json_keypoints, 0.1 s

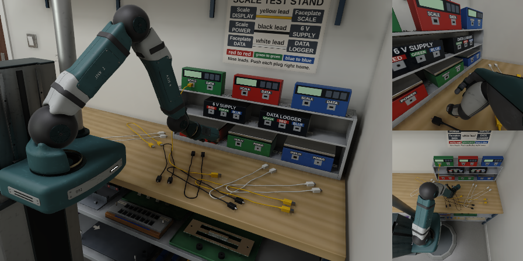R 277 548 107, -26 67 -69, 93 36 1, 17, tips 15 25 124, 15 70 126, 6 43 74. Base. Camera 664 -472 584, -37 85 -37, 91 42 5
{"arm": {"points": [308.2, 466.7, 190.2, 260.1, 540.9, 107.0, 294.5, 554.2, 107.2], "thumb": [14.9, 24.7, 123.9], "index": [15.1, 70.0, 125.7], "middle": [6.3, 43.1, 73.9]}, "base": [0.0, 0.0, 0.000]}

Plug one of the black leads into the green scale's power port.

{"arm": {"points": [270.5, 475.9, 151.6, 217.5, 544.5, 66.7, 250.7, 560.5, 66.9], "thumb": [15.0, 24.5, 123.9], "index": [14.8, 70.3, 125.3], "middle": [6.3, 43.2, 74.2]}, "base": [0.2, 0.0, 0.000]}
